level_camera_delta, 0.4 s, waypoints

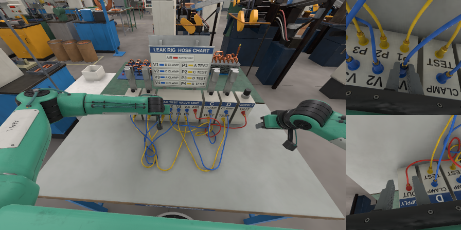R 410 447 368, 3 86 50, -100 0 6, 34. L -68 520 540, 4 78 63, -100 0 7, 14. Base. Camera 1461, 0 71 70, 100 0 0

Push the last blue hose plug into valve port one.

R500500500 L501500518500500500486 B500500500
